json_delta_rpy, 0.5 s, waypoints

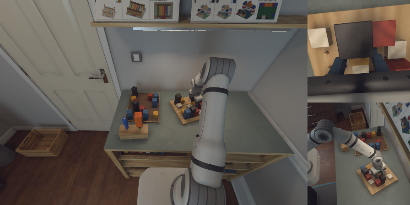R 661 -175 58, 5 -16 -99, -95 -32 0, 47. Base. Camera 4 151 755, 69 1 -72, 1 -100 0

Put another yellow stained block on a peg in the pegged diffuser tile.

{"arm": {"position": {"x": -0.5, "y": 6.0, "z": 88.7}, "rotation": {"roll": 0.0, "pitch": -0.1, "yaw": 0.5}}, "base": {"forward": 0.1, "left": 0.0, "turn_left": 0.0}}
